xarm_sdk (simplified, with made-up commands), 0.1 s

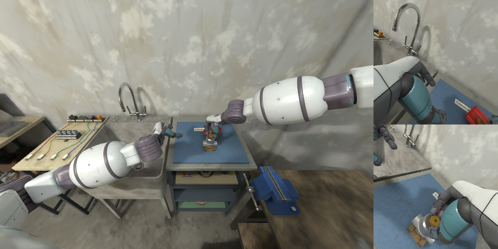R 728 1 142, 0 0 -100, 80 59 0, 29, tips 21 33 153, 34 82 155, 9 83 155. L 655 205 191, 67 -49 -57, -58 -81 1, 45, tips 21 -13 153, 21 -103 155, 9 -55 92. Camera 163 20 654, 76 18 -62, 23 -97 0
right.set_servo_cartesian([728.1, 1.3, 141.8, -179.9, -0.2, 126.4])
right.set_gripper_position(207)
right.move_thumb(21.4, 33.3, 152.8)
right.move_index(33.8, 82.4, 154.6)
right.move_middle(9.1, 82.8, 155.0)
left.set_servo_cartesian([655.0, 204.6, 191.0, 179.1, -55.5, -35.0])
left.set_gripper_position(320)
left.move_thumb(21.3, -13.4, 153.3)
left.move_index(21.4, -102.6, 154.9)
left.move_middle(8.9, -54.5, 92.2)

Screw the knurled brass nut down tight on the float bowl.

right.set_servo_cartesian([728.8, 2.5, 140.7, -179.9, -0.2, 126.4])
right.set_gripper_position(182)
right.move_thumb(21.4, 35.3, 152.8)
right.move_index(33.8, 79.4, 154.6)
right.move_middle(9.1, 78.8, 154.0)
left.set_servo_cartesian([655.0, 204.7, 191.1, 179.1, -55.5, -35.0])
left.set_gripper_position(316)
left.move_thumb(21.3, -13.6, 153.3)
left.move_index(21.5, -103.2, 154.9)
left.move_middle(8.9, -54.6, 92.4)
